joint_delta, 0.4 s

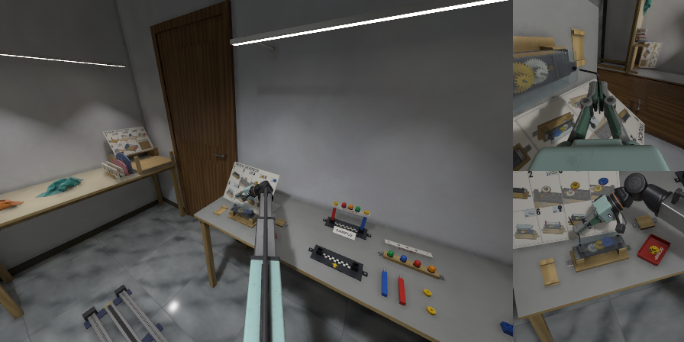R joints 60 91 185 185 59 -69 12, 659 -705 145, 88 7 -48, 47 7 88, 2. Torso joints 506. Camera 5 92 771, 49 -77 -40, -84 -54 0

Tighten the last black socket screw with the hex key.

R501497502502502495501498
